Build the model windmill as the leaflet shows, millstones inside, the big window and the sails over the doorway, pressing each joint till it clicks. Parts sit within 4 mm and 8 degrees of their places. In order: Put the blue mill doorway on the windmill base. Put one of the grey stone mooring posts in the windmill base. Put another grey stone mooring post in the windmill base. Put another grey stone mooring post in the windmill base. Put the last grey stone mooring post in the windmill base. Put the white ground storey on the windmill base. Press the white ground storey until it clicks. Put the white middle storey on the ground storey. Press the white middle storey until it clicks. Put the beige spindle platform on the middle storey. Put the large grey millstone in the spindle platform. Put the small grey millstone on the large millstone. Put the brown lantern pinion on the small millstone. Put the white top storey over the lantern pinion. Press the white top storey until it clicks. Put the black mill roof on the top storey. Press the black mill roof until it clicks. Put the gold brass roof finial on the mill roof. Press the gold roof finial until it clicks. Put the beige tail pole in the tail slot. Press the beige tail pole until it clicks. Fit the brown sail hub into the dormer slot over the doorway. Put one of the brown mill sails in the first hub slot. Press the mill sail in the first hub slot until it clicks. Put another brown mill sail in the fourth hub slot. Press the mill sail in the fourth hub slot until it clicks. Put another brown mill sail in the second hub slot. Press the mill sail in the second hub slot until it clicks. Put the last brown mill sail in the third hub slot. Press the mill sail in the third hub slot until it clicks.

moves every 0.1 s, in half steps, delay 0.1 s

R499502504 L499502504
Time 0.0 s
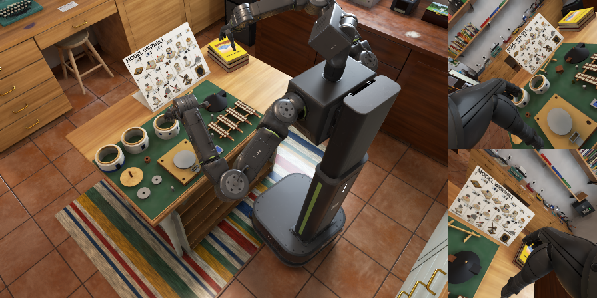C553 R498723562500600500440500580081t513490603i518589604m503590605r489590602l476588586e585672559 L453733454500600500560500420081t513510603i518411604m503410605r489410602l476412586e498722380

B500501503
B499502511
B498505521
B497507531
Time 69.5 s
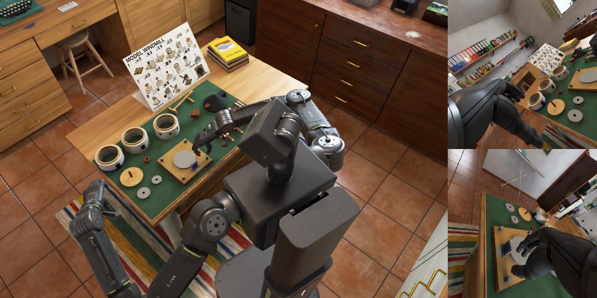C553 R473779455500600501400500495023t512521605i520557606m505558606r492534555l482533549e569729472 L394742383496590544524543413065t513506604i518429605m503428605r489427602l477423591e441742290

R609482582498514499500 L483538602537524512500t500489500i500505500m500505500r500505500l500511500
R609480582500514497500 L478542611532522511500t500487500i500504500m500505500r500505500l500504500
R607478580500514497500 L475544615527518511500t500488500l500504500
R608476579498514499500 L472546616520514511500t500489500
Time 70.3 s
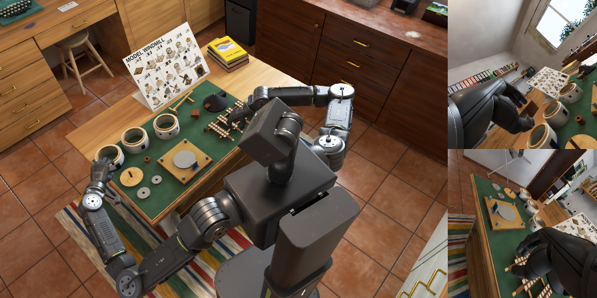C553 R509771482500600500401500512023t512521605i520557606m505558606r492534555l482533549e606721468 L386757421501572569500569428028t513482604i518443605m503442605r489440602l477438592e428754317

R545488531500506500500 L454562599475492503500t500498500m500499500
R523492516 L452562589466488498500i500499500
L456558575460484496500l500499500
L460554560457482496500
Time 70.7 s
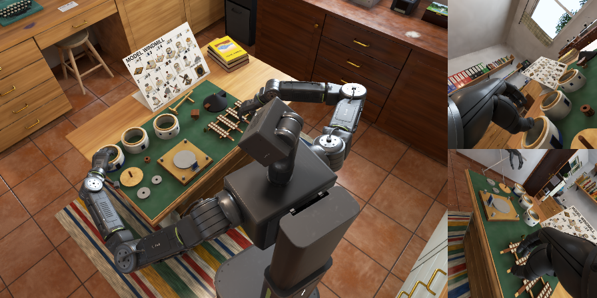C553 R518769489500600500401500516023t512521605i520557606m505558606r492534555l482533549e613718465 L378768440499580560501560420028t513481604i518441605m503440605r489440602l477439592e423754337

L465546544457480496500
L471542533455480495500
L476536524457480493500
L481534518457480493500
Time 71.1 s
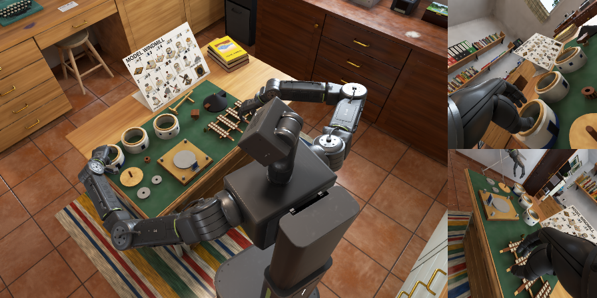C553 R519769489500600500401500516023t512521605i520557606m505558606r492534555l482533549e613718465 L372778448496593538511538408029t513481604i518440605m503440605r489440602l477438592e419748351

R501500498 L483530512457482493500
L487526507459482493500
L492520504467484494500
L496514502473486496500
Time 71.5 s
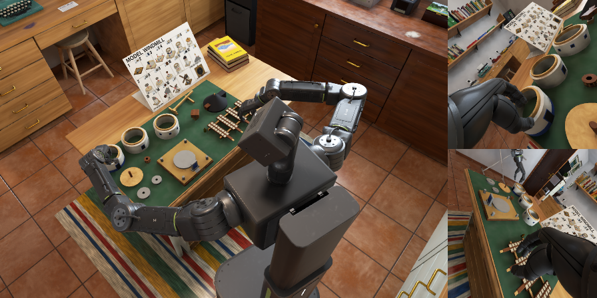C553 R519769489500600500401500516023t512521605i520557606m505558606r492534555l482533549e613718465 L369784451498599513522513403029t513481604i518440605m503440605r489440602l477438592e419742363

L498508499481492498500
hold
hold
hold
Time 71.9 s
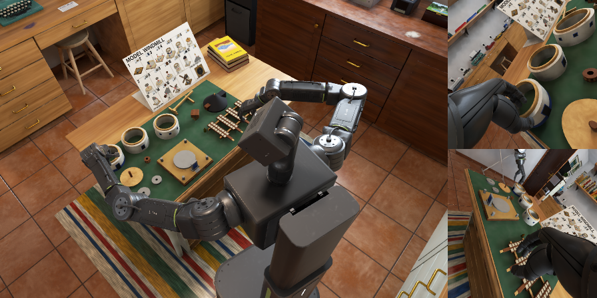C553 R519769489500600500401500516023t512521605i520557606m505558606r492534555l482533549e613718465 L368786451500600501528501404029t513481604i518440605m503440605r489440602l477438592e419739370

hold
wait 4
L502496497
L504496495
R500500497
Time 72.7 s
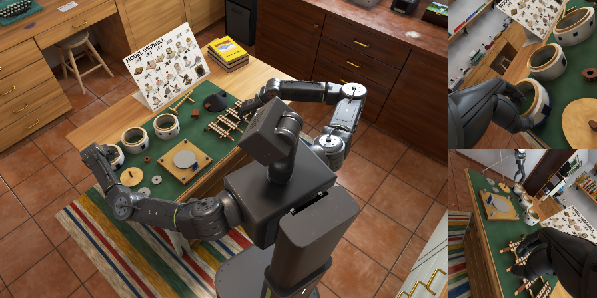C553 R519769489500600500401500516023t512521605i520557606m505558606r492534555l482533549e613718465 L368786451500600500528500404029t513481604i518440605m503440605r489440602l477438592e419739370

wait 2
R501498498
hold
L501502498
L501514498
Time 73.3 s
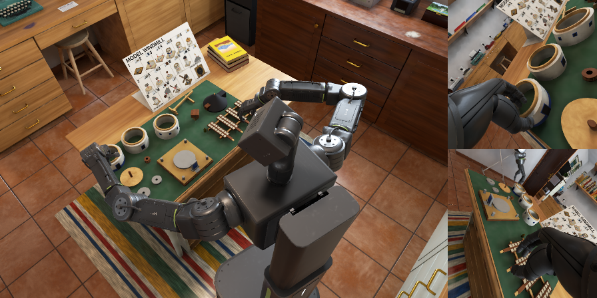C553 R518769489500600500401500516023t512521605i520557606m505558606r492534555l482533549e613718465 L368786450500600500528500404029t513481604i518440605m503440605r489440602l477438592e419739369

L501528498
L501538498
L500540500t500497500i500504500m500504500r500504500l500503500
L501538498t500496500i500505500m500505500r500505500l500505500
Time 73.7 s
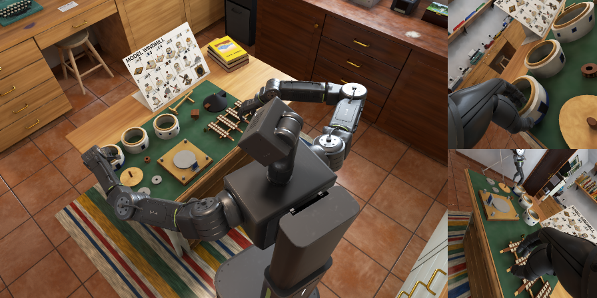C553 R518769489500600500401500516023t512521605i520557606m505558606r492534555l482533549e613718465 L368791450500600500528500404028t513481604i518440605m503440605r489440602l477438592e420741370

L501532498t500496500i500505500m500505500r500505500
Lt500496500i500505500m500505500r500505500l500500499
Lt500496500i500505500m500505500r500505500l500499500
Li500505500m500505500r500505500
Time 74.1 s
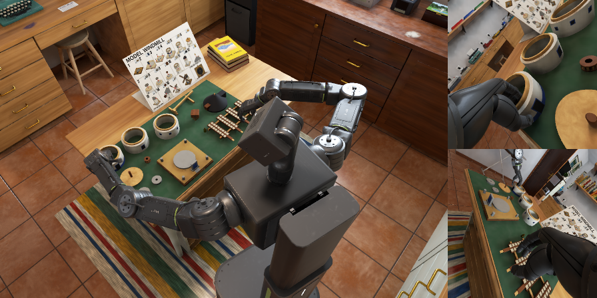C553 R518769489500600500401500516023t512521605i520557606m505558606r492534555l482533549e613718465 L368796451500600500528500404017t513476604i518447605m503447605r489446602l477441591e422742373

Lt500496500i500505500m500505500r500505500
Lt500496500i500505500m500505500r500505500
Lt500496500i500506500m500505500r500505500
Lt500501500i500501500m500505500r500505500
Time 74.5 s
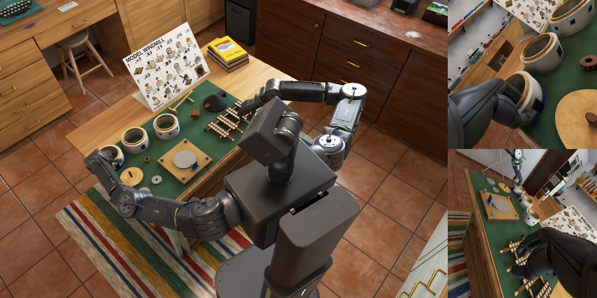C553 R518769489500600500401500516023t512521605i520557606m505558606r492534555l482533549e613718465 L368796451500600500528500404008t513473605i518452606m503453605r489453602l477440592e422742373

L502500497t500498500i500503499m500500499r500506500
Lt501492498i500505498m500500499r500501499
Lt501488496i500505498m500500499r500502499
Lt501489497
Lt500490497m500501500r500501499
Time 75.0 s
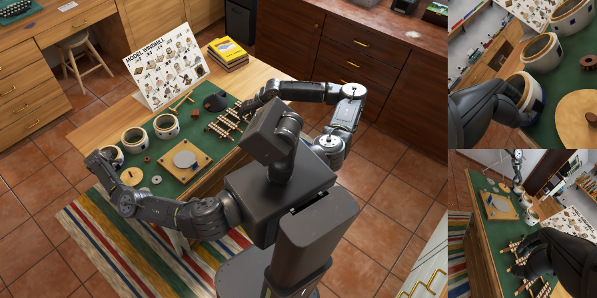C553 R518769489500600500401500516023t512521605i520557606m505558606r492534555l482533549e613718465 L368796450500600500528500404005t513472604i518454605m503455604r489455603l477440592e422742373

L503480500r501502499
L503456500
L508436499495494506500r500501499
L518430497487486513500
L547434496482480519500t500489496i499506498m500502499e481490457
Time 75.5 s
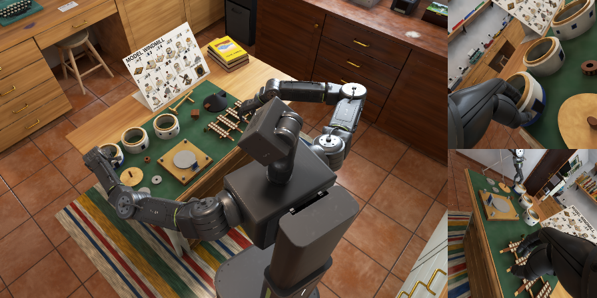C553 R518769489500600500401500516023t512521605i520557606m505558606r492534555l482533549e613718465 L368791451499600499529499404005t513472604i518453605m503455605r490455602l477440592e421741371

L576442494481478521500t500488496i499507498l500501500
L605452494484480520500t501487496
L621462492486484517500
L629472493490488513500e495498483
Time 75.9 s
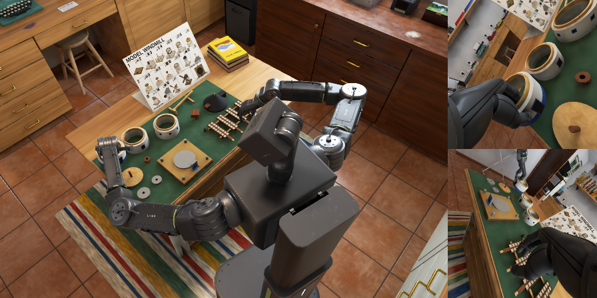C553 R518769489500600500401500516023t512521605i520557606m505558606r492534555l482533549e613719465 L378781450488599488541494409005t513472604i517453606m503456605r489454602l477441592e417740363

L630480494492492507500e491482493
L632486495495494503500e487468500
L632492495e487462510
L632496495498500499500e489460517
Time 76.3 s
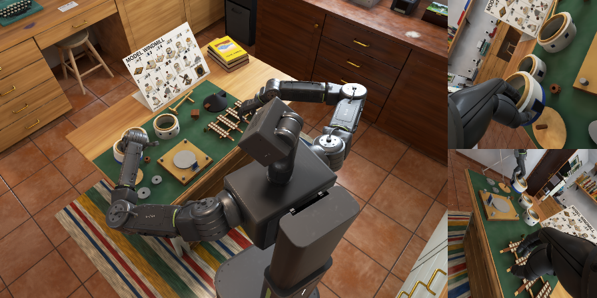C553 R518769489500600500401500516023t512521605i520557606m505558606r492534555l482533549e613719465 L400777448482597483547493412005t513472604i517453606m503456605r489454602l477441592e416738360

L632500495500502497500e493458525
L631504497502504494500e496462530
L629510498505506491500e500464536
L628516500507510488500e503468538
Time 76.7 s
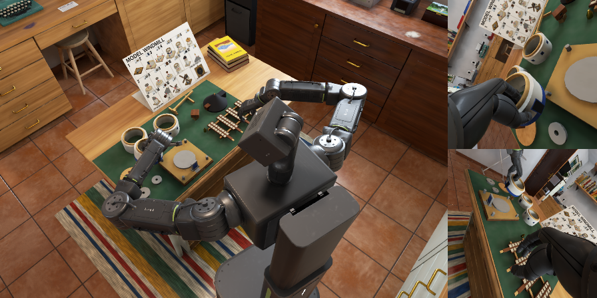C553 R518769489500600500401500516023t512521605i520557606m505558606r492534555l482533549e613718465 L423777448482597483546493412005t513472604i517454606m503456605r489454602l477441592e414731363

L627522501511514486500e504468539
L613532503515518481500e505478529
L594540504517520478500e503498512
L564542503517520478500
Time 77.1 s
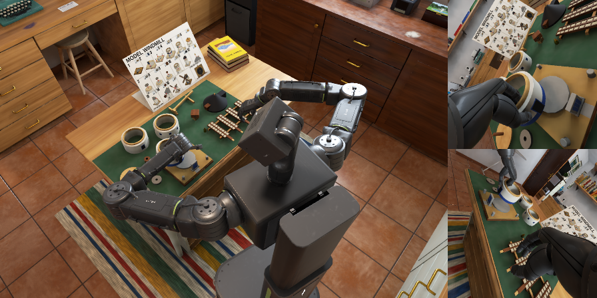C553 R519769489500600500401500516023t512521605i520557606m505558606r492534555l482533549e613719465 L444781448488599490540495408005t513472604i517454606m503456605r489454602l477441592e415726369

L536534500515518481500
L516522500510512487500
L504510498
hold
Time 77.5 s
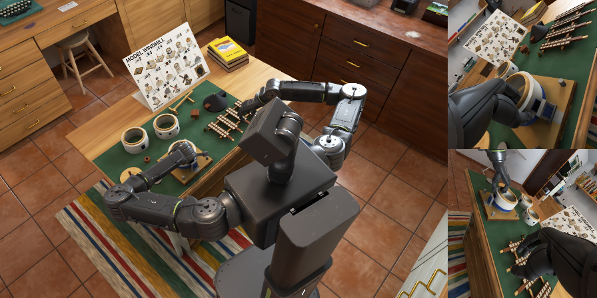C553 R519769489500600500401500516023t512521605i520557606m505558606r492534555l482533549e613719465 L453787449498600498530499405005t513472604i517454606m503456605r489454602l477441592e415729367

L501500498t500488496m500502499
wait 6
L498498499
hold
hold
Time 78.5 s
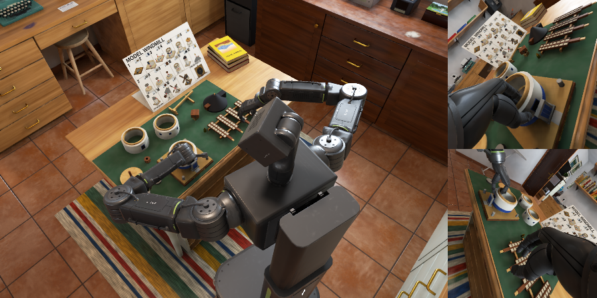C553 R519769489500600500401500516023t512521605i520557606m505558606r492534555l482533549e613719465 L453788449500600500529500404005t513472604i517453606m503456605r489454602l477441592e415729367

hold
L501502496504498498500
L502504494507498498500
L502508494
L501510496
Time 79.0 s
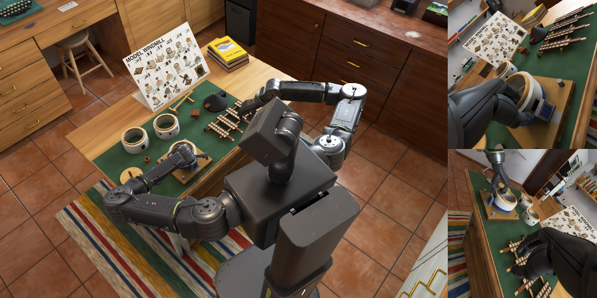C553 R519769489500600500401500516023t512521605i520557606m505558606r492534555l482533549e613719465 L453788449500600501529500404005t513472604i517453606m503456605r489454602l477441592e415730366

L501512498
L501512498
L501508498
L500504497
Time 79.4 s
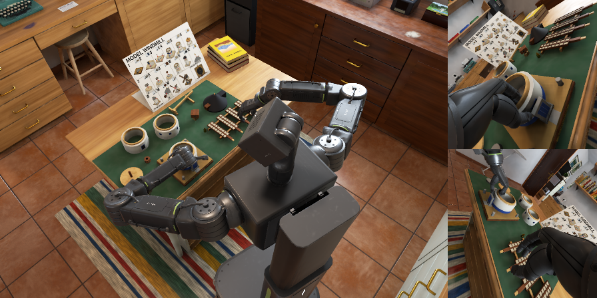C553 R519769489500600500401500516023t512521605i520557606m505558606r492534555l482533549e613719465 L453790449501600502530502405005t513472604i517453606m503456605r489454602l477441592e415731365

hold
hold
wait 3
Lt499494498i500503499r500501500
L500498500t500499500i500501500m500501500r500501500
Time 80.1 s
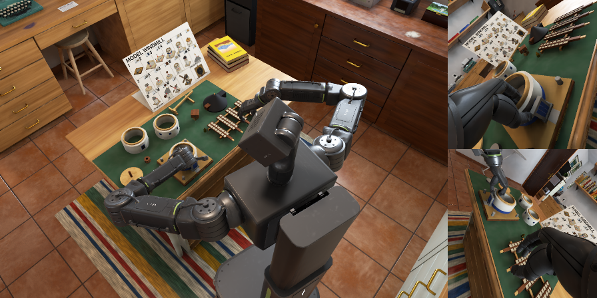C553 R519769489500600500401500516023t512521605i520557606m505558606r492534555l482533549e613719465 L453791449501600502530502405005t513472604i517454606m503456604r489454602l477441592e415732365

Lt500501500i500499500m500499500r500499500l500499500
L501496498t500501500i500498500m500498500r500498500l500498500
L500490497t500502500i500497500m500497500r500497500l500497500
L500484497t500502500i500497500m500496500r500496500l500496500
L500478497t500507500i500490500m500489501r500493500l500492500
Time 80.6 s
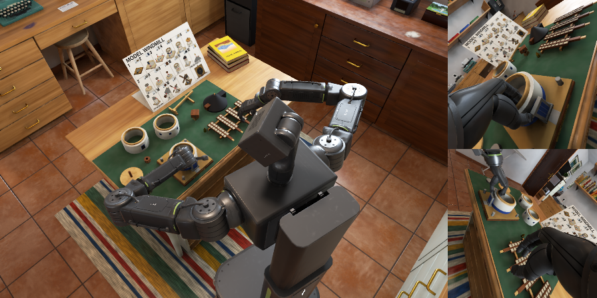C553 R519769489500600500401500516023t512521605i520557606m505558606r492534555l482533549e613719465 L453791449501600502530502405009t513474605i518451606m503454604r489453602l476439592e415731365

L501476498t500512500i500486500m500484501r499483500l500488500
L501476498t500516500i500483500m500484501r499478499l500486498
L501476498t500518500i500483500m500482500r501482499l500486496
L501476498t500518499i500483499m500481499r501482499l501491496
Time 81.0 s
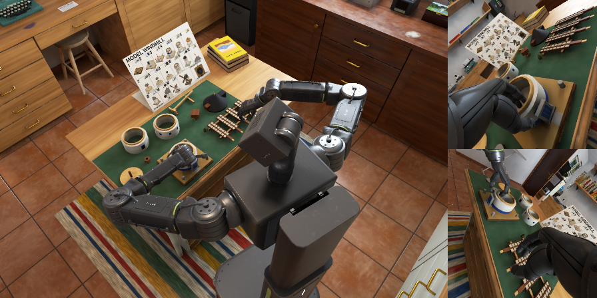C553 R519769489500600500401500516023t512521605i520557606m505558606r492534555l482533549e613719465 L453787449501600503530502405030t513483605i518440606m503441605r488440602l476427592e414730365

L500476500t500518498i500483499m500481499r501485500l501488493
L498478503t500518496i500483497m500482499r500486500l500487492
L497482508t500518494i500483495m500482496r500484496l498481485
L493488512t500511495i500488495r500488496l498486489
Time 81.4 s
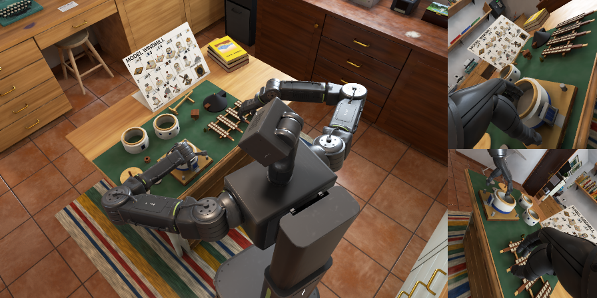C553 R519769489500600500401500516023t512521605i520557606m505558606r492534555l482533549e613719465 L453783449501600503530502405081t512508603i518415605m503415605r489415602l477413586e414728365

L492492517t500504498r500492497l499493494e503490515
L492496517499500502500l500500499
L491498518l501502502
L491498518l501503503
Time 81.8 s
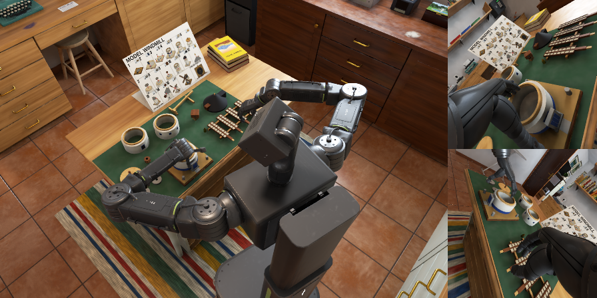C553 R519769489500600500401500516023t512521605i520557606m505558606r492534555l482533549e613719465 L452781452501600502530502405081t512518599i518403600m503403601r489403598l476400576e414727367

L491498518l500503503
L491498518l500504503
L491498518499500502500
L491498518
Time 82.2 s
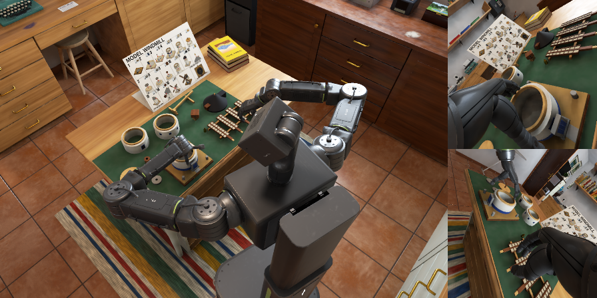C553 R519769489500600500401500516023t512521605i520557606m505558606r492534555l482533549e613719465 L450781455500600502530501405081t513518599i518403600m503403601r489403598l476404580e415726369

L492500519
L493502518
L493506515
L495510509500500500500
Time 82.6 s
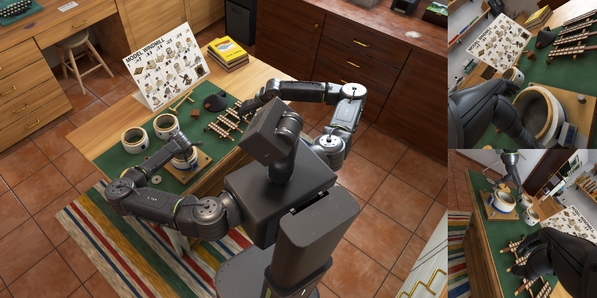C553 R519769489500600500401500516023t512521605i520557606m505558606r492534555l482533549e613718465 L448782459500600501530501405081t513518599i518403600m503403601r489403598l476405580e416726372

L496514505
L499518502
L498522499
L500522497
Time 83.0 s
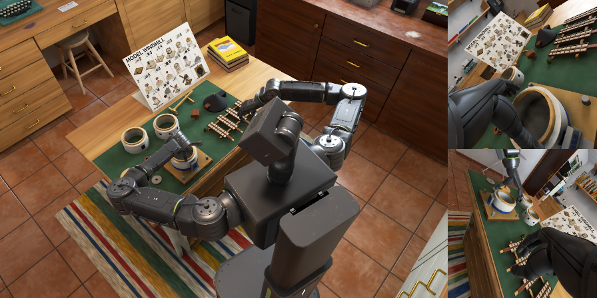C553 R519769489500600500401500516023t512521605i520557606m505558606r492534555l482533549e613718465 L448784460500600501530501404081t513518599i518403600m503403601r489403598l476405580e417727373

L500522497
L500520497
L500520497m501500500
L500526497
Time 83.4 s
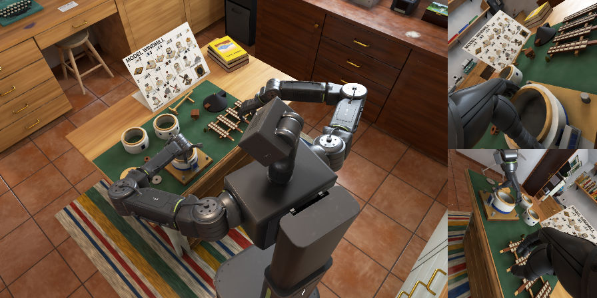C553 R519769489500600500401500516023t512521605i520557606m505558606r492534555l482533549e613718465 L448787460499600501530501404081t512519599i518403600m503403601r489403598l476405580e417729373

L500528497
L500528497t501498501i500501500
Lm501501502
Lt502497501
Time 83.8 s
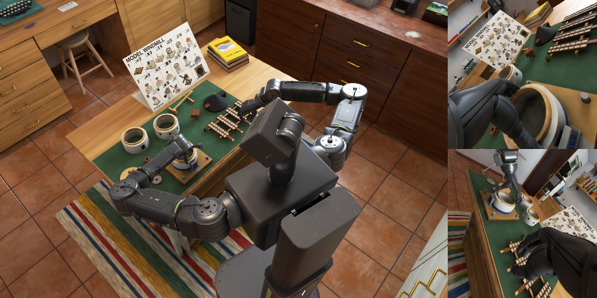C553 R519769489500600500401500516023t512521605i520557606m505558606r492534555l482533549e612719465 L448788461499600501530502405081t512520598i517403599m503402600r489403598l476405580e417730373

Lm501499500
Lt501491503i500503501m501500500
Lt501486505i500507503m501502501
L500526497498500499500t501478506i500511504m501505502
Lt502471507i500514505m501507503
hold
Lr500504502l500504503
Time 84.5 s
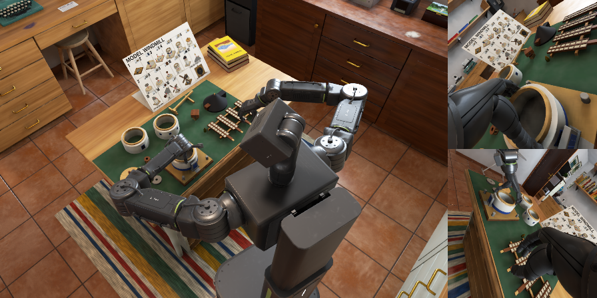C553 R519769489500600500401500516023t512521605i520557606m505558606r492534555l482533549e612719465 L448787461499600501530501405081t511517599i517405600m503403599r489403598l476405580e417730373

Lt502474506m501506502
Lt502477506i500510503m501505502
L498514496t501489504i500505502m500502501r500501500l500499500e500500500
L498490496t500499500i500499500m500500501r500498499l500497498e496486499
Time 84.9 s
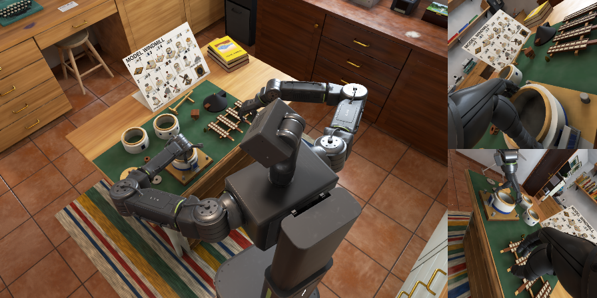C553 R519769488500600500401500516023t512521605i520557606m505558606r492534555l482533549e612719465 L448787461499600501530501405081t511517599i517406601m502403600r489405599l476409583e417730373

L498462496t500501499i500499499m500499499r500497498l500497497
L497432498500504500500t500502499i500499499m500498499r500496498l501499499
L476428491502510501500t502501500i500504503m501504503r500506503l500508505
L440456488503516500500t502501500i500509505m501510506r500512504l500512507
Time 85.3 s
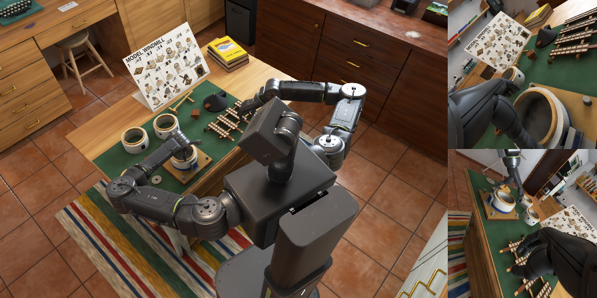C553 R518769489500600500401500516023t512521605i520557606m505558606r492534555l482533549e613719465 L447781461500600500529500404081t511518599i517404600m502401599r489402598l477408583e416726373

L405492491503516500500i500512505m501511505r500512504l500511506
L382518500503512500500i500513503m500512503r500510501l500509504
L372524513502508501500i500509501m500510501r500511500l500510502e494492485
L372522523i500510500m500512500r500512500l500512501
